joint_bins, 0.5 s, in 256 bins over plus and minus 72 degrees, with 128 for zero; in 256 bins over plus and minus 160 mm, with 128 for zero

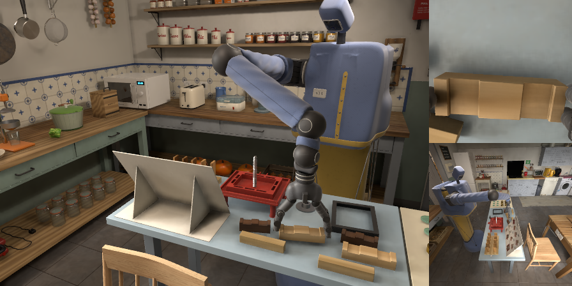R joints 103 6 -117 92 -63 12 61, 755 111 889, -1 1 -100, -41 91 1, 143, tips 0 -83 178, 15 82 179, -15 82 179. Torso joints 710. Base. Camera 1665 417 1520, -76 -55 -33, -58 81 -3

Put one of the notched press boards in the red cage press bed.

139 143 133 145 122 132 137 214 128 128 128 128 129 128 128 128 128 128 128 128 128
